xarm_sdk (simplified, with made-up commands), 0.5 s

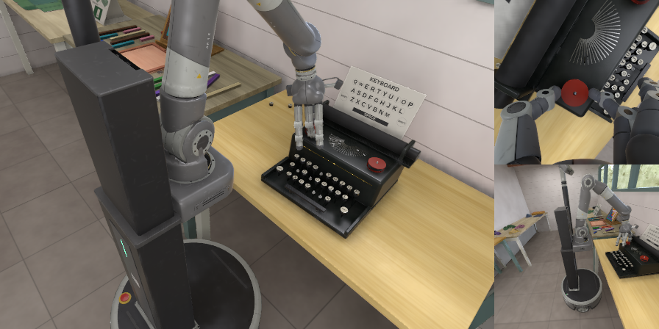R 491 -86 165, 14 -26 -96, -83 -56 3, 50, tips 0 -41 176, 30 111 167, 0 32 179, -30 116 165. Base. Camera -283 -576 784, 52 53 -67, 74 -67 5
arm.set_servo_cartesian([490.8, -86.4, 165.1, 178.3, -16.8, -55.5])
arm.set_gripper_position(279)
arm.move_thumb(0.0, -40.8, 175.6)
arm.move_index(30.3, 111.4, 166.8)
arm.move_middle(0.0, 32.5, 178.5)
arm.move_ring(-30.3, 115.5, 164.6)
base.move(0.0, 0.0, 0.0)

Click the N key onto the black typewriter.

arm.set_servo_cartesian([490.5, -86.2, 217.1, 178.3, -16.8, -55.5])
arm.set_gripper_position(356)
arm.move_thumb(0.0, -44.4, 175.6)
arm.move_index(30.3, 122.5, 159.2)
arm.move_middle(0.0, 42.1, 178.2)
arm.move_ring(-30.3, 122.7, 158.6)
